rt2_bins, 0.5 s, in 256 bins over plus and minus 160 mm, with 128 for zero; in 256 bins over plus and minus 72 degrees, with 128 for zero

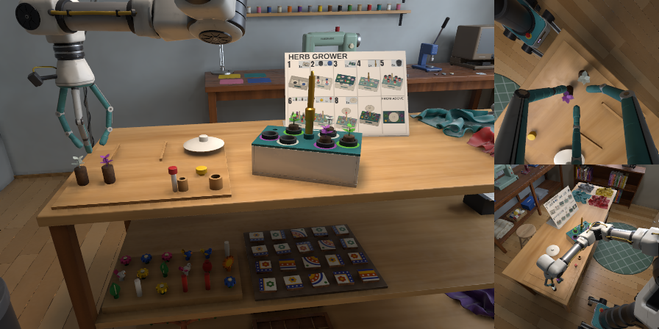R 529 -2 114, 0 0 -100, 98 19 0, 46, tips 0 -30 199, 25 15 199, -25 14 199. Base. Camera -301 -303 408, 91 -9 -41, -11 -99 -2

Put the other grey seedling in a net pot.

0 126 144 125 128 128 129 187 128 128 128 128 128 128 128 128 128 128 128 128
